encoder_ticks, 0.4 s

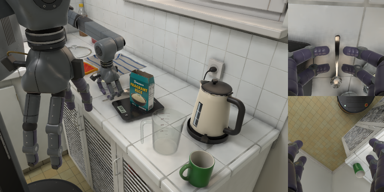R joints 91 84 -72 135 104 -103 -37, 466 -315 334, 0 0 -100, 0 100 0, 151, tips 22 -87 176, 22 87 176, -22 87 176, -22 -87 176. L joints -15 74 -8 125 -123 84 172, 387 324 24, 1 12 -99, -71 70 7, 26, tips 22 23 156, 22 -23 156, -22 -22 156, -22 22 156. Torso joints 784. Camera 670 -672 646, -9 85 -52, 99 12 2
3082,3005,1230,3585,3227,874,1622,151,22,-87,176,22,87,176,-22,87,176,-22,-87,176,1873,2885,1960,3474,653,3008,4007,26,22,23,156,22,-23,156,-22,-22,156,-22,22,156,784

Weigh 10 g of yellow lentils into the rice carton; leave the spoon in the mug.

3081,2998,1228,3579,3225,873,1624,151,22,-87,176,22,87,176,-22,87,176,-22,-87,176,1880,2854,1922,3451,598,2986,4001,26,22,23,156,22,-23,156,-22,-23,155,-22,22,156,784
